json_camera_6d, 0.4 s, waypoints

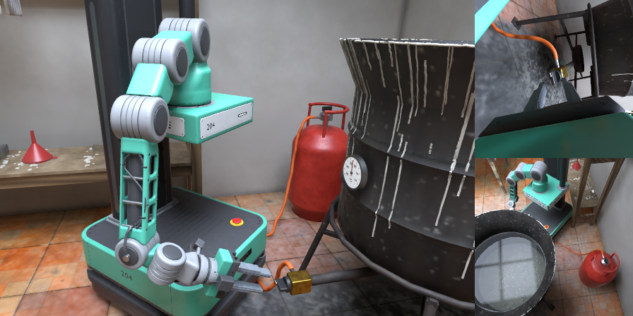R 63 322 858, 87 30 40, 41 -88 -24, 40. Camera 893, 2 -93 -36
{"arm": {"position": [0.063, 0.322, 0.858], "rotation": [-0.281, -0.370, 0.886, 0.413, -0.880, -0.236], "gripper": 0.040}}

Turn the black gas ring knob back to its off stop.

{"arm": {"position": [0.063, 0.325, 0.860], "rotation": [-0.268, -0.375, 0.887, 0.414, -0.876, -0.246], "gripper": 0.040}}
